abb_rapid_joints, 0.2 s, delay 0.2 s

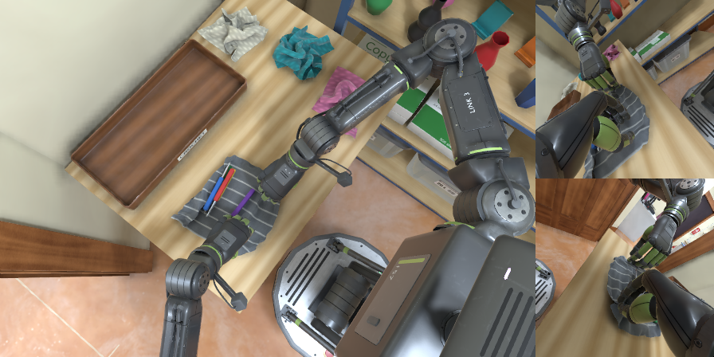R joints 91 51 -109 121 84 -33 -13, 384 -78 40, 9 5 -99, 16 99 7, 0, tips 14 43 123, 21 54 125, 4 52 125, -13 49 122, -28 50 110. L joints 55 44 -61 113 89 -67 -32, 386 71 50, -1 -6 -100, 0 100 -6, 22, tips 15 -28 124, 21 -65 125, 4 -65 125, -13 -65 122, -28 -67 109. Torso joints 381. Base. Camera 295 96 933, 14 -21 -97, -81 -59 1
T_ROB_R: MoveAbsJ [90.7,50.7,-109.3,121.1,84.4,-32.8,-13.3], vmax, fine, tool0;
T_ROB_R: g_MoveTo 0.0;
T_ROB_R: Set_thumb [14.4,42.6,123.1];
T_ROB_R: Set_index [21.2,54.4,125.2];
T_ROB_R: Set_middle [3.9,52.3,124.6];
T_ROB_R: Set_ring [-12.8,48.6,121.7];
T_ROB_R: Set_little [-27.8,50.5,109.5];
T_ROB_L: MoveAbsJ [54.6,44.1,-61.0,113.0,88.6,-66.8,-31.8], vmax, fine, tool0;
T_ROB_L: g_MoveTo 21.8;
T_ROB_L: Set_thumb [14.6,-28.4,124.0];
T_ROB_L: Set_index [21.2,-65.4,125.4];
T_ROB_L: Set_middle [3.7,-65.0,125.0];
T_ROB_L: Set_ring [-12.9,-65.5,121.9];
T_ROB_L: Set_little [-27.7,-67.4,109.4];
Set_torso [380.8];
Set_base [0.0,0.0,0.0];

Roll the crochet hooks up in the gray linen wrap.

T_ROB_R: MoveAbsJ [89.9,50.2,-109.6,121.9,78.7,-33.1,-6.2], vmax, fine, tool0;
T_ROB_R: Set_thumb [15.7,44.9,122.5];
T_ROB_R: Set_index [20.8,50.2,123.7];
T_ROB_R: Set_middle [3.9,52.1,124.6];
T_ROB_R: Set_ring [-12.8,48.5,121.7];
T_ROB_R: Set_little [-27.8,50.4,109.5];
T_ROB_L: MoveAbsJ [54.6,44.0,-61.7,113.5,87.6,-67.3,-31.6], vmax, fine, tool0;
T_ROB_L: g_MoveTo 35.0;
T_ROB_L: Set_thumb [14.6,-22.1,124.0];
T_ROB_L: Set_index [21.2,-71.3,125.4];
T_ROB_L: Set_middle [3.7,-71.3,125.0];
T_ROB_L: Set_ring [-12.9,-71.8,121.9];
T_ROB_L: Set_little [-27.7,-74.7,109.5];
Set_base [0.1,0.0,0.0];
